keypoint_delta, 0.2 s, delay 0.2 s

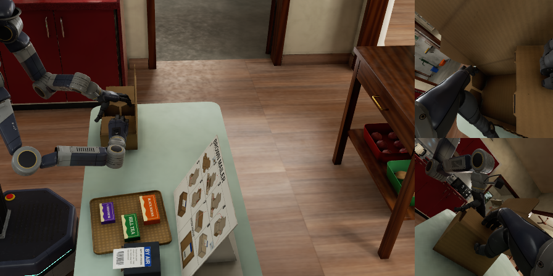R -314 1225 1638, 2 67 74, -13 -73 67, 51, tips 15 17 124, 21 82 126, 4 82 125, -12 83 122, -28 84 109. L -353 1249 1789, 6 100 5, -76 8 -65, 96, tips 15 36 107, 21 -129 107, 5 -131 108, -13 -131 104, -31 -125 83. Base. Camera 2054, 2 60 80, 100 -4 0

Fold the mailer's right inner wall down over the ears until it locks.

R494480547512528414516584428t500504499i500492499m500494500r500491500l500491500 L502507501497498498497501498t501498502i500500500m500504503l500499500 B500500500
